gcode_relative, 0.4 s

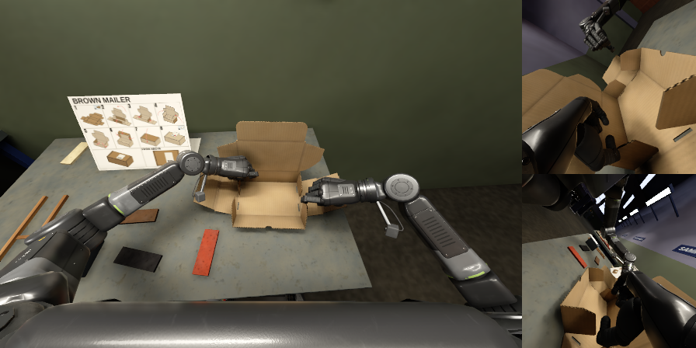R 325 -154 129, 24 46 -85, -10 89 45, 26, tips 16 19 107, 16 76 107, 6 43 74, -10 40 66, -21 39 60. L 458 52 77, 35 -29 -89, 4 96 -29, 10, tips 17 -29 104, 18 -65 108, 6 -43 74, -10 -40 66, -21 -39 59. Base. Head 0 52. Camera 74 -1 617, 60 0 -80, 0 -100 0

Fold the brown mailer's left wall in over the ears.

T1 G91 G1 X1.2 Y1.4 Z-1.8 A0.0 B0.0 C0.0 S26.1
T2 G91 G1 X0.0 Y0.0 Z0.0 A0.0 B0.0 C0.0 S15.0
T2 M100 (thumb) 0.1 0.0 -0.6
